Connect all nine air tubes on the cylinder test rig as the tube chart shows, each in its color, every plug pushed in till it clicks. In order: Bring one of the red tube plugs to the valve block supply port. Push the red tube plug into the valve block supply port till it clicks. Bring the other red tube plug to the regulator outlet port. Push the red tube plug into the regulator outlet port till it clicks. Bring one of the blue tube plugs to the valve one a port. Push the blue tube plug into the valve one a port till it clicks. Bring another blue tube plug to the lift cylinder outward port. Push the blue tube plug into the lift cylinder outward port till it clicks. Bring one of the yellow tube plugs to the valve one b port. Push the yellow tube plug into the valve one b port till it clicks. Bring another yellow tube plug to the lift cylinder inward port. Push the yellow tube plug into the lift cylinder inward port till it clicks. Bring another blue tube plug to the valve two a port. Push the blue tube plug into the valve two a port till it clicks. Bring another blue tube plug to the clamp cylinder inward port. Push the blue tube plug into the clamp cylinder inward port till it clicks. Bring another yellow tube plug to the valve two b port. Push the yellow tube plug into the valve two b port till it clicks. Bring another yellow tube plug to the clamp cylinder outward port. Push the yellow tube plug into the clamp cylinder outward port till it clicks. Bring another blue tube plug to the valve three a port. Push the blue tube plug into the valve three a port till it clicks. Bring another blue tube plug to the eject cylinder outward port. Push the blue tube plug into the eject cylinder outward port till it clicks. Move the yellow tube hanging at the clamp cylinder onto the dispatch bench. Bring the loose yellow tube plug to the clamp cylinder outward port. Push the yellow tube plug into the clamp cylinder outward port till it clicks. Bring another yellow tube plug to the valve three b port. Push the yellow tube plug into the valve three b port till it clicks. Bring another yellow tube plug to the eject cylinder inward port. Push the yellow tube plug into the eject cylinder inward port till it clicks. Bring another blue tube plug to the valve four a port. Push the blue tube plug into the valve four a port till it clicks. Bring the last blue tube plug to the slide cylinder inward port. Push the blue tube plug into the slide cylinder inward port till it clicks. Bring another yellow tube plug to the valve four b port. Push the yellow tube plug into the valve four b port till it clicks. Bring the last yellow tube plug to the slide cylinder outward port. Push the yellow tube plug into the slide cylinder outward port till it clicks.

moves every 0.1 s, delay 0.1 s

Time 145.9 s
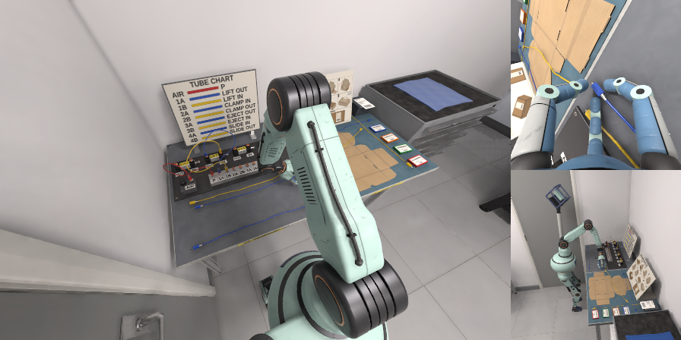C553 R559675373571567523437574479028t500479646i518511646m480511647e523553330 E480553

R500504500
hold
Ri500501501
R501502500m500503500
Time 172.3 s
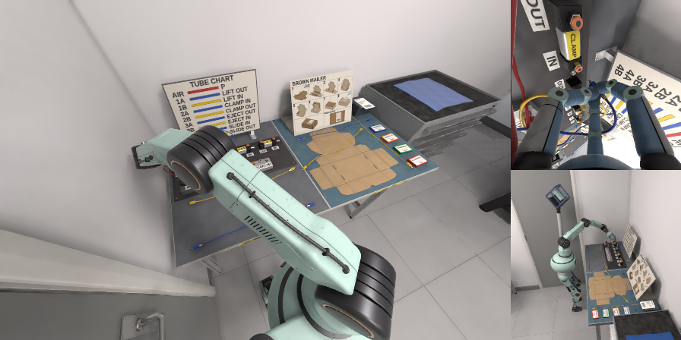C553 R423652390514570570513428568000t500497639i510502643m490503643e478566304 E480553

hold
hold
hold
R500502500
R501508500
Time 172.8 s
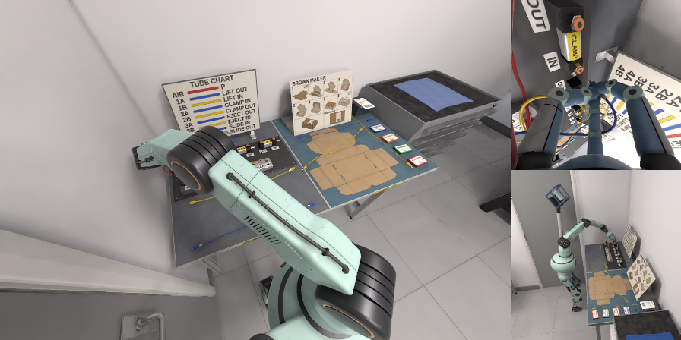C553 R423653390513570570513428568000t500497639i510502643m490503643e478567304 E480553

R501513500
R500513500
R500510500
R500508500
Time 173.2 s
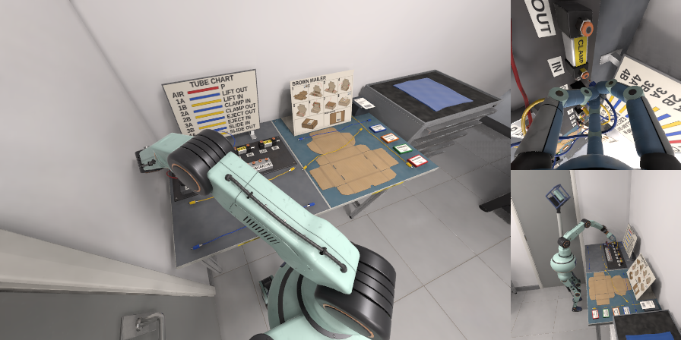C553 R423658390514570570513428569000t500497639i510502643m490503643e477569305 E480553

R500508500
R500508500
R500507500
R501506500
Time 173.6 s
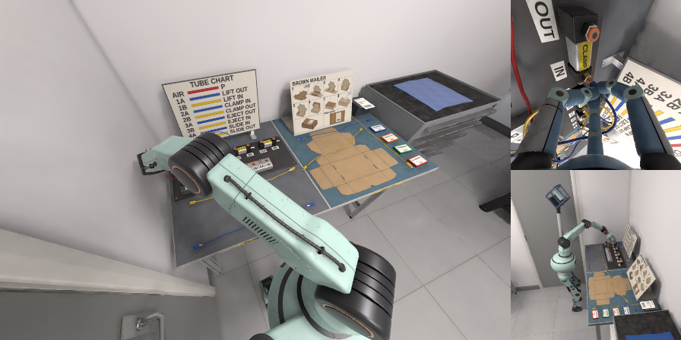C553 R423660390513570570514428568000t500498639i510502644m490503643e476571306 E480553

Rt500517488
Ri466484469
R501504500499500500500
hold
